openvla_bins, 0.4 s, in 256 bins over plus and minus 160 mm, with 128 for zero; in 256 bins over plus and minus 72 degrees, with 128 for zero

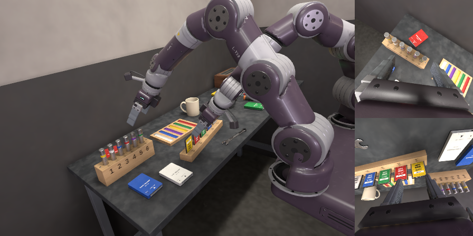R 90 44 845, -40 63 67, -57 40 -72, 58. L -149 -9 811, -44 72 54, 32 -43 84, 94. Base. Camera 531, -12 -90 -41

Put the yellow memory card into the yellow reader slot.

122 135 123 129 124 127 157 115 130 129 128 125 127 255 128 128 128
